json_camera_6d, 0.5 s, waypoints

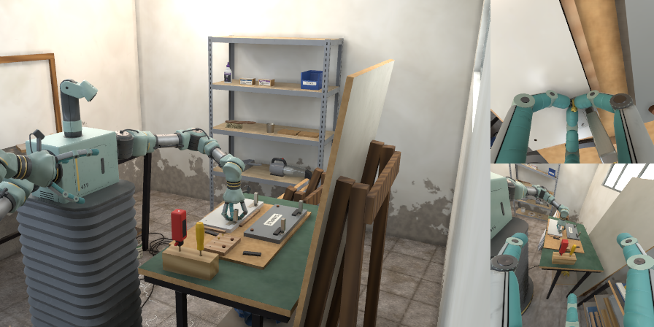R -459 21 1275, 60 7 79, 73 36 -59, 142, tips 0 -82 147, 71 41 147, -71 41 147. L -51 246 2020, -1 96 29, 96 10 -28, 9, tips 0 13 132, 11 -6 133, -11 -6 133. Base. Camera 859, 1 -96 -29
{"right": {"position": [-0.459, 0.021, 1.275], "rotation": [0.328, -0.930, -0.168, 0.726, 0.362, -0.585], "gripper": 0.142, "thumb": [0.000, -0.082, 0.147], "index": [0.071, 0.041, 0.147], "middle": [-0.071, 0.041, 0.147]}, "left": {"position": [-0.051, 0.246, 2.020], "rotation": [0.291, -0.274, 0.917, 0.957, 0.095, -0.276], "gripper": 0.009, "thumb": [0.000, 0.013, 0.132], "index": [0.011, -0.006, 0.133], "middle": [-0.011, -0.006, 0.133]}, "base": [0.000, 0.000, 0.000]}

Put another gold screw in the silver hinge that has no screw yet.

{"right": {"position": [-0.459, 0.021, 1.275], "rotation": [0.328, -0.930, -0.167, 0.726, 0.361, -0.586], "gripper": 0.142, "thumb": [0.000, -0.082, 0.147], "index": [0.071, 0.041, 0.147], "middle": [-0.071, 0.041, 0.147]}, "left": {"position": [-0.051, 0.246, 2.019], "rotation": [0.291, -0.275, 0.916, 0.957, 0.095, -0.276], "gripper": 0.000, "thumb": [0.000, 0.008, 0.132], "index": [0.006, -0.004, 0.131], "middle": [-0.006, -0.003, 0.131]}, "base": [0.000, 0.000, 0.000]}
